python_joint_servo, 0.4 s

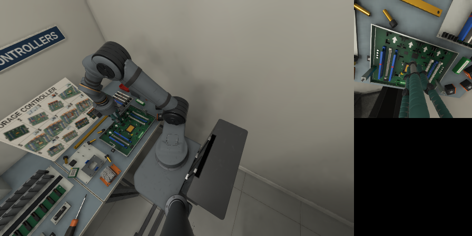R joints 67 -83 37 101 -11 49 -59, 489 -32 76, 0 2 -100, 87 -49 -1, 19. Torso joints 790. Base. Camera -27 110 751, 25 -44 -86, -87 -49 0
arm.servo_j([1.166, -1.447, 0.641, 1.758, -0.194, 0.863, -1.024])
arm.gripper.move(0.019)
torso.move(0.790)
base.move(0.000, 0.000, 0.000)

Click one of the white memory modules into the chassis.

arm.servo_j([1.062, -1.106, 0.770, 1.495, -0.264, 1.034, -1.297])
